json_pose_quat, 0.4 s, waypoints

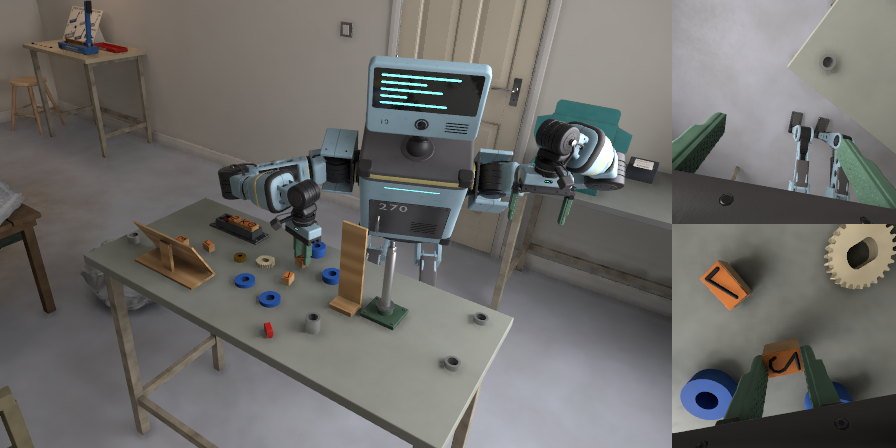R 386 -300 39, 0 0 -100, -64 -77 1, 33. L 448 302 287, 0 1 -100, 0 -100 -1, 110. Base. Camera 1619 -45 858, -87 -11 -49, -15 99 5
{"right": {"position": [0.386, -0.300, 0.039], "rotation": [0.003, 0.940, -0.342, -0.001], "gripper": 0.033}, "left": {"position": [0.448, 0.302, 0.287], "rotation": [0.003, -1.000, 0.001, 0.002], "gripper": 0.110}, "base": [0.000, 0.000, 0.000]}

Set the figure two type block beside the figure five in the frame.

{"right": {"position": [0.373, -0.322, 0.100], "rotation": [0.002, 0.907, -0.421, 0.000], "gripper": 0.022}, "left": {"position": [0.448, 0.303, 0.287], "rotation": [0.000, -1.000, 0.000, 0.000]}}
